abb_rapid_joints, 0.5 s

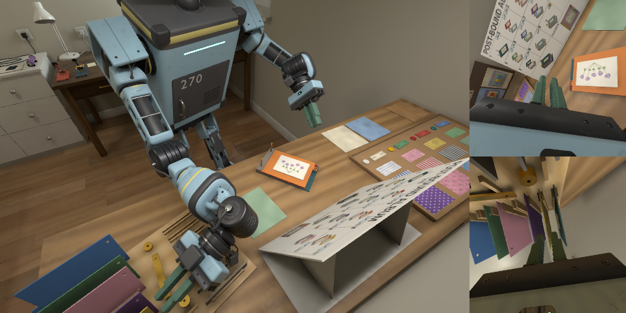R joints 67 6 -5 57 -62 -95 79, 614 -481 112, 0 -93 -36, 100 0 1, 16. L joints 62 40 -45 128 -151 72 -29, 531 127 183, 76 -37 -54, -62 -13 -78, 10. Torso joints 456. Base. Camera 803 -449 600, -55 47 -69, 67 74 -3
T_ROB_R: MoveAbsJ [66.9,6.2,-4.6,56.8,-61.5,-94.9,78.8], vmax, fine, tool0;
T_ROB_R: g_MoveTo 15.9;
T_ROB_L: MoveAbsJ [61.7,39.7,-44.5,127.9,-150.8,71.9,-29.0], vmax, fine, tool0;
T_ROB_L: g_MoveTo 10.5;
Set_torso [456.1];
Set_base [0.0,0.0,0.0];

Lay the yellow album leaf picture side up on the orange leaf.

T_ROB_R: MoveAbsJ [67.3,8.0,-3.6,53.6,-60.6,-91.9,80.4], vmax, fine, tool0;
T_ROB_R: g_MoveTo 0.0;
Set_base [0.1,0.0,0.0];
